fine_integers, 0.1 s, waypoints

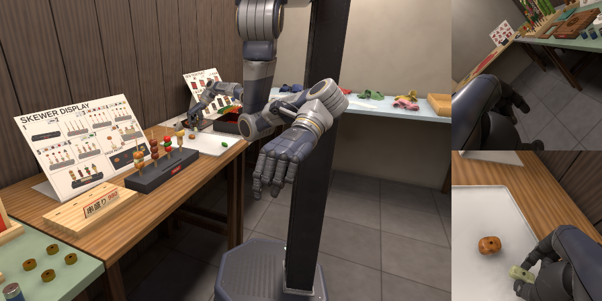R 434 -374 40, -7 16 -99, 92 38 0, 4, tips 15 33 124, 15 61 125, 7 44 65, -10 40 58, -21 41 53. L 39 498 213, 20 28 -94, -54 -77 -35, 25, tips 15 -19 124, 15 -75 126, 6 -44 74, -10 -41 66, -21 -39 59. Base. Camera 40 967 497, 16 -91 -39, -99 -17 -1
43379,-37418,3963,-16624,-24908,-1451,384,1514,3349,12414,1549,6108,12532,679,4359,6547,-954,4034,5825,-2123,4074,5273,3936,49834,21255,-26719,8405,-1461,2549,1496,-1872,12418,1509,-7484,12560,623,-4358,7391,-974,-4058,6570,-2100,-3879,5928,0,0,0

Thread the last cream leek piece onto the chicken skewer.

43633,-34090,8477,-16702,-24849,-1466,0,1610,3762,12307,1613,5682,12427,679,4457,6557,-1056,4210,5857,-2133,4078,5351,3907,49888,21221,-26720,8547,-1552,2587,1503,-1866,12419,1510,-7505,12557,618,-4367,7411,-978,-4059,6581,-2067,-3883,5932,-30,-2,-6
